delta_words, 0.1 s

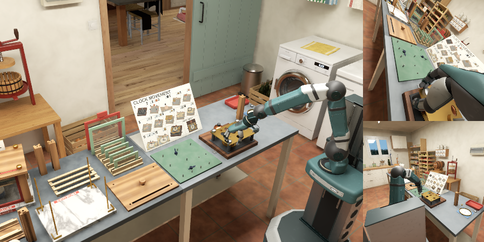R 318 1076 1518, -1 100 0, -97 -1 24, 34, tips 16 24 124, 21 70 125, 9 75 126. Base. Camera 1186, 2 53 85, 100 -3 0

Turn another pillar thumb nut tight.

R right 6 away 25 cw 3 close 2t499500500i500500500m495494499
